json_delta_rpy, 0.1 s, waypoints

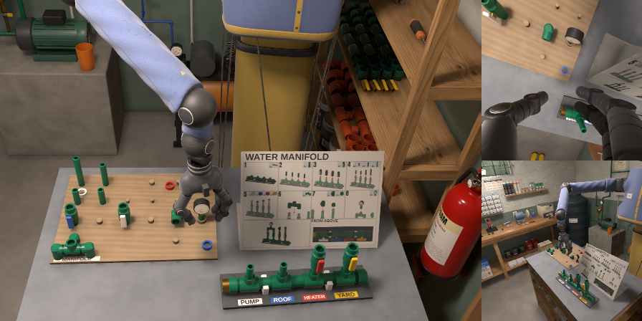R 807 -169 1014, -2 6 -100, -41 91 6, 48, tips 0 -36 177, 15 35 178, -15 35 178. Base. Camera 1747 -44 2092, -73 -3 -68, -8 100 5

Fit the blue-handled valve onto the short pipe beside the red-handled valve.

{"arm": {"position": {"x": -28.8, "y": -144.2, "z": -18.1}, "rotation": {"roll": -0.1, "pitch": -0.1, "yaw": -0.7}, "thumb": {"thumb_x": 0.0, "thumb_y": -0.1, "thumb_z": 0.0}, "index": {"index_x": 0.0, "index_y": -0.6, "index_z": 0.1}, "middle": {"middle_x": 0.0, "middle_y": -0.1, "middle_z": -0.1}}, "base": {"forward": 0.1, "left": 0.4, "turn_left": 0.0}}
